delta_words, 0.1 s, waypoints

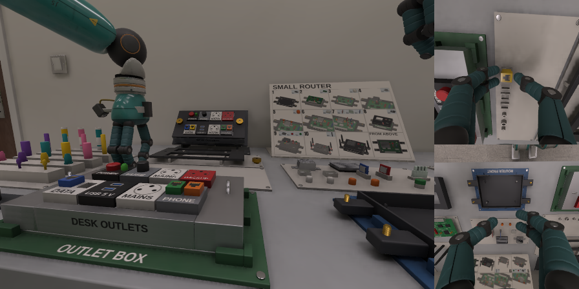R 264 -83 202, 0 100 0, -99 0 11, 30, tips 0 -24 146, 12 23 147, -12 23 147. L -177 103 377, 0 100 0, 15 0 99, 24, tips 0 21 145, 12 -20 147, -12 -20 146. Base. Camera 133, 0 16 99, 100 0 0

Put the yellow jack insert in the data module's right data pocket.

R left 1 open 1t500500500i500500500m500500500 L right 1 tipaway 0 close 12t500494500i500506500m500506500 B500500500
